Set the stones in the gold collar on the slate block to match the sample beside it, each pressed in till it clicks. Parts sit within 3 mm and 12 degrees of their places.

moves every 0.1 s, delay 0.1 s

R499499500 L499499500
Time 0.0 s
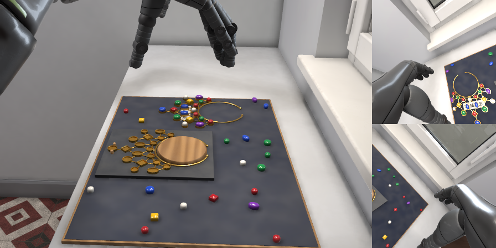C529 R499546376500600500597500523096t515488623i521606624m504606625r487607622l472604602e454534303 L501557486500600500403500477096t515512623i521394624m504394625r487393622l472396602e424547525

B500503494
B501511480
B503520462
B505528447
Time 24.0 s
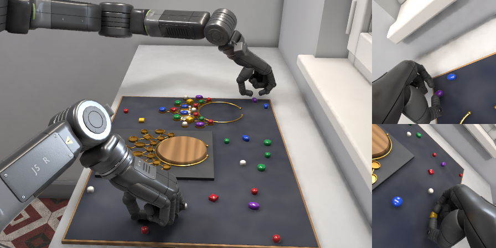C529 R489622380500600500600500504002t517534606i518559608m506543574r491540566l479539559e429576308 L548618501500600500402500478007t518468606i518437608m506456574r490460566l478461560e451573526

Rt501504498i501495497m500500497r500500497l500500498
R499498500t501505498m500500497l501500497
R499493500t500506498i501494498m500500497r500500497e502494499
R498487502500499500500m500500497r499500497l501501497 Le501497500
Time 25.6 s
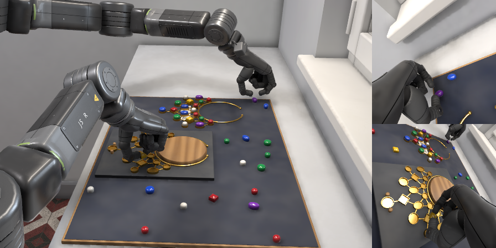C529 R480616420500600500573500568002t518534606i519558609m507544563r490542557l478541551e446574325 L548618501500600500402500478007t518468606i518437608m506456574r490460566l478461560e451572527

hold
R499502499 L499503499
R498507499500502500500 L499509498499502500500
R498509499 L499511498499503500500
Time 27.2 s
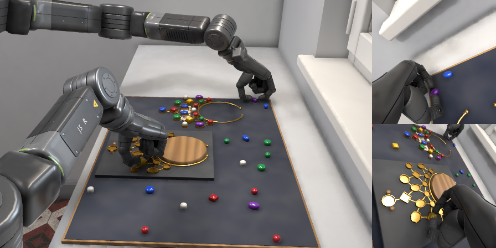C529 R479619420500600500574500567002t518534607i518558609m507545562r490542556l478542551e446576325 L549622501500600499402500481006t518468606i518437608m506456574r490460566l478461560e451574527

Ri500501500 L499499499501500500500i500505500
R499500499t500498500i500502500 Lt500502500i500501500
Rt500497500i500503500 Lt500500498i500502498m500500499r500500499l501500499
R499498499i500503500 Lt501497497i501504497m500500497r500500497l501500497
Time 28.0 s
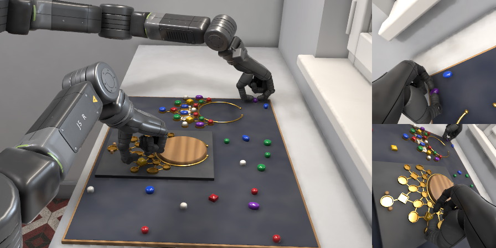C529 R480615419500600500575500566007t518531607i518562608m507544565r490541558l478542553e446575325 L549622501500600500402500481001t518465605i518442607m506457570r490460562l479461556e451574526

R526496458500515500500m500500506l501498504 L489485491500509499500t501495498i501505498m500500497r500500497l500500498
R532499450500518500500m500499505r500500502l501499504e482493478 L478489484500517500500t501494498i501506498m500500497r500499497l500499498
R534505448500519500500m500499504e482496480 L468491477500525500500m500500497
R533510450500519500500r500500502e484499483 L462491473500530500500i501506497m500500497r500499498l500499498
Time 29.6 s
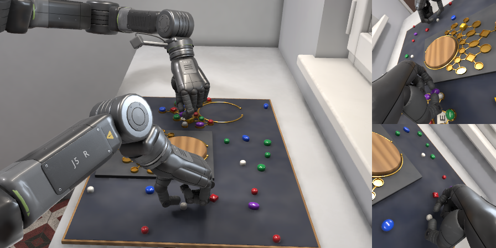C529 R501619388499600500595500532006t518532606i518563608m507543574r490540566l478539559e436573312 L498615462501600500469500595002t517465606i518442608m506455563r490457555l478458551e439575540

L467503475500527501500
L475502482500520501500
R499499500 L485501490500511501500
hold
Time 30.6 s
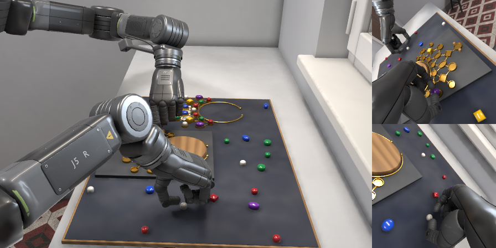C529 R501619388500600500595500532006t518532606i518563608m507543574r490540566l478539559e436573312 L486616452500600500503500600002t517465606i518442608m506455563r490457555l478458551e442578536

R499509502 L501506498
R500503501500500500500 L500507499500499499500e500500501
L499505500
hold
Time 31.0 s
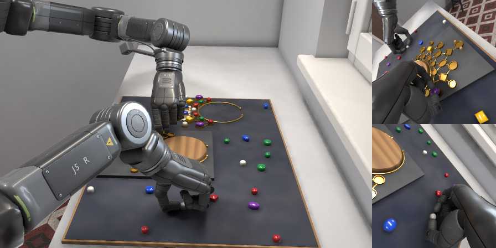C529 R501622388500600500595500531006t518532606i518563608m507543574r490540566l478539559e436574313 L487618452500600500502500600002t517465606i518442608m506455563r490457555l478458551e443578535

Lt501495498
Lt501497499i501504498r500500501
Li501503499m500500502r500501502l501500501
R499499501t500505500i500495500 Lt500498499i500501499m500500501r500500501l500500501
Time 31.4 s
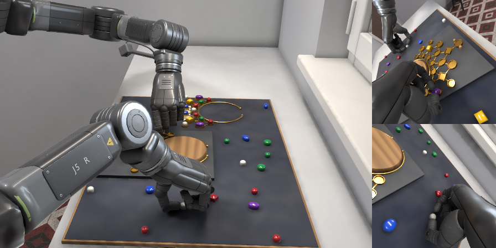C529 R501622388500600500595500531006t518532606i518563608m507543574r490540566l478539559e436574313 L487619452501600500502500600001t518465607i518443608m506455563r490457556l478458551e443578536

R499500501 L499500500t499500500i499500500m500500499r500500499l500500499
Ri500495500 Lt500501500i500499500m500500499l500500499
Rt500498500i500499500 Lt500502500i500498500
Rt500500498i501498498m500500499r500500499 Lt500503500i500497500
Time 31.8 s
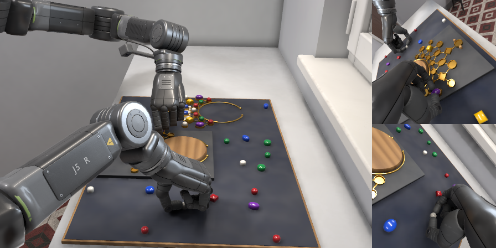C529 R501622388500600500595500531001t518535607i518559608m507543574r490540566l478539559e436575313 L487619452500600500502500600002t518466606i518442608m506455563r490457556l478458551e443578536

Rt500502497i501495497m500500497r500500497l501500497 Lt500504501i499497500
Rt500505497i501495497 L499494500t500502500i499497500m500501503r500501502l501501502
Rm500500497r500500497 L499486500m500501507r500501504l501502505
R499496500t501505498i501495498m500500497r500500497l501500498 L492484511500499500500m500502507r500503505l500501504
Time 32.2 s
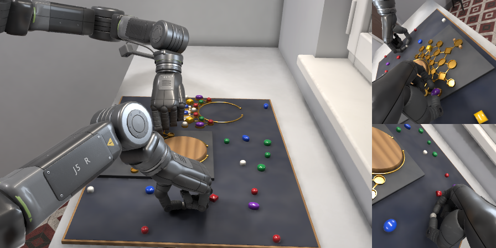C529 R501622388500600500595500531001t518535605i519558607m507543571r490540563l479539557e436575313 L487619452500600500502500600007t518469607i518439608m506456564r490457556l478459551e443578536

R499490500m500500497l501501498 L478491530m500500506r500501506l500501506
R493484506i501494498m500500497r500500497l500500498 L468502543500498500500m500500504
R483483516t501506498m500500497l500500498 L467511543r500500504l501501504
R473485527500499500500m500500497r500501497l500500498 L476511531m500500502
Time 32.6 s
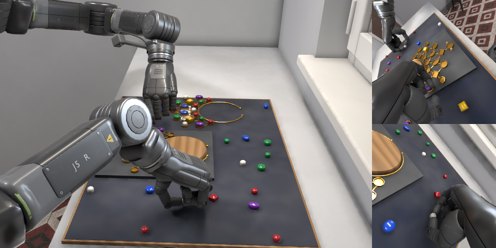C529 R501620388500600500595500531001t518535605i519557608m507543568r490540560l479540555e436574313 L480616461501600500500500600007t518469606i518437608m506457572r490459563l478461558e435576544

R466488534e512498512 L488507516r500500502
R462492538500498500500i501494497m500501497r500501498l500501498 Lr500500501
R459497540
R462501536500498500500
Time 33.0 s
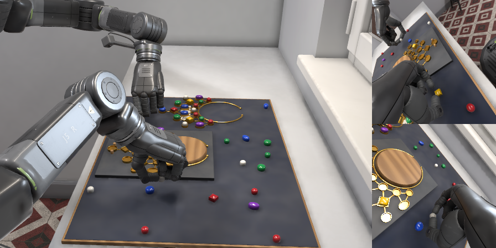C529 R489615400500600500595500532001t518535606i519557608m507544564r490541558l479540552e440573317 L474619469501600500500500600007t518469606i518437608m507457574r490460566l479461560e426575550

R469502529m500501499r500501499l500501499
R480502519
R490501509
R497499502500499501500r499501499
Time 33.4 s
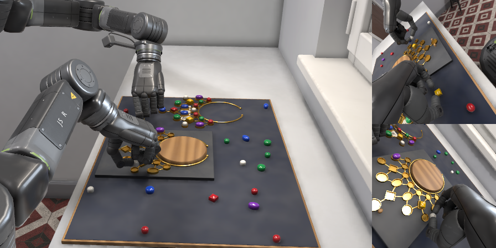C529 R476616412501600500594499534001t518535606i519557608m507545562r490542556l478541551e445577325 L474619469500600500500500600007t518469606i518437608m507457574r490460566l479461560e426575550

R499499499
hold
R499500499 L499500499500499500500
R500504500 L498505498
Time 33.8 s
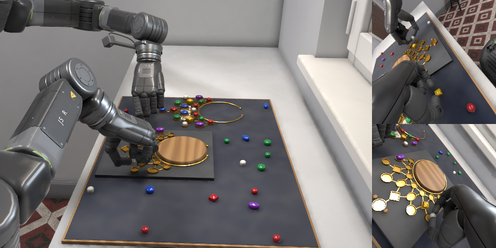C529 R476616413500600500594500535001t518535606i519557608m507545562r490543556l478541551e445577325 L474619469500600500500500600007t518469606i518437608m507457574r490460566l479461560e426575550

R500508500 L498510498
R500507500 L498508498
R499503499 L499503499
R499500499
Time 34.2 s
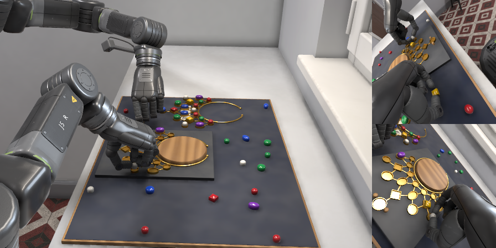C529 R476618413499600500594501535001t518535606i519557608m507545562r490543556l478541551e445578325 L474622468500600500499500600007t518469606i518437608m507457574r490460566l479461560e426576550

hold
hold
Rt500503499i500497498 L500500500t500495500i501505500
R499500499t499500500i500499500
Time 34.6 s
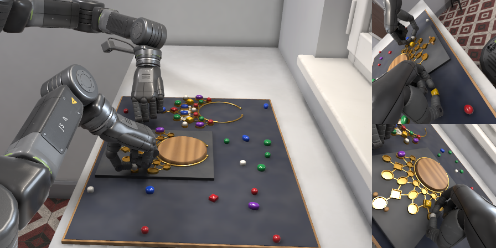C529 R476619413500600500594500535001t518535606i519557608m507545562r490543556l478541551e445578325 L474622468500600500499500600007t518469606i518437608m507457574r490460566l479461560e426576550

Rt500499500i500501500 Li501505500
Rt500498500i500502500 Lt500502499i500501499
Rt501497500i500503500 Lt500500498i500503498m500500499r500500499l500499499
R499498500t500497500i500503500 Lt501497497i501505497m500500497r500500497l500500497
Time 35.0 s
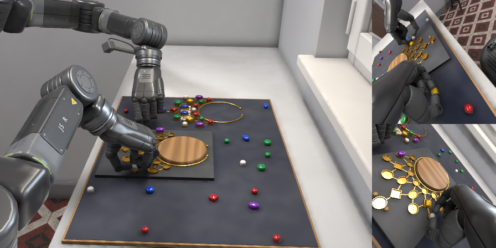C529 R476619413500600500594500535003t518534606i519558608m507545562r490543556l478541551e445578325 L474622468500600500499500600003t517467606i518441608m507457574r490460566l479461560e426576550

R500490500t500499500i500503500m500499503r500499502l500499502 Lt501495498l501500497
R502483499500501499500i499502500m500498507r500499504l500499503e505488501 Lm500500497r500500497l501500497
R514483496m500498507r501497505l501497504 L499493499t500494498i501506497m500500497r500500497l501499497
R530489491m500499507r500499506l501499505 L499487498500499500500m500500497
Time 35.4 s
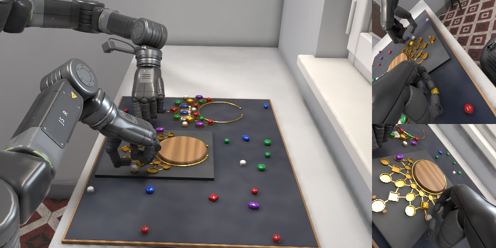C529 R477615413500600500594500534005t518532606i518562608m507544567r490541559l478540553e445577325 L474622468500600500499500600002t518466606i519442608m507457570r490460562l479461556e426576550

R545494487m500500505r500500504 L502485490500491500500m500500497r500500497l500500498
R553496485500501500500r500501503l500501503 L504488480500482500500m500500497l500500498
R557497484r500500502l500500502 L506489471500473500500m500500497r500499497l500500498
R558499484500501500500m500501501r500500502e507494507 L508490466500468500500e517499488
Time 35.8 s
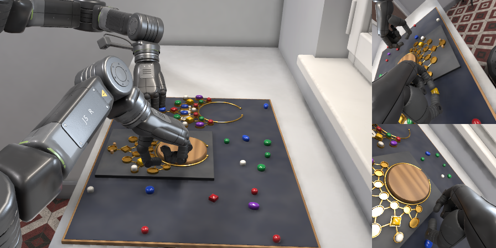C529 R497613408500600500594500533005t518532606i518562608m507543573r490541564l478540558e447573325 L476617462500600500479500598002t518466606i519442608m507457566r491460558l479460553e428575549

R557503484500501500500e508495510 L508493464500466500500m500499498l500499499
R558505484r500500501l501500501e510497514 L508496464500466499500m500499498r499499499l500499499
R557509485500501499500e511501518 L506499470499471499500
R555511485500502499500e511502520 L505500477499478499500
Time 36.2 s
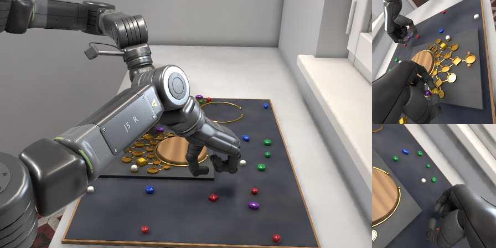C529 R517614403499600500595501532006t518532606i518562608m507544574r490541566l479539559e449572329 L479616451500600501443499582002t518466606i519442608m507456563r490458557l479459552e435576544

R545510488e510502520 L503500488499487500500m500499499r500499499l500499499
R533507491e508501516 L500499495500495500500
R518503495
hold
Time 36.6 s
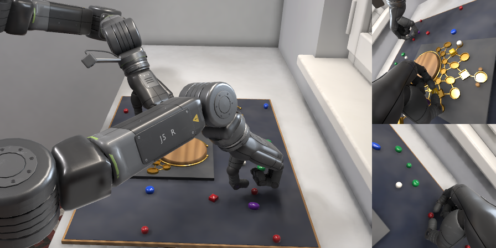C529 R534618399499600500595501531006t518532606i518562608m507544574r490541566l479539560e453572336 L480616446500600500431500573003t518466606i519442608m507455562r490458556l478458551e440578538

hold
hold
R499500500
hold
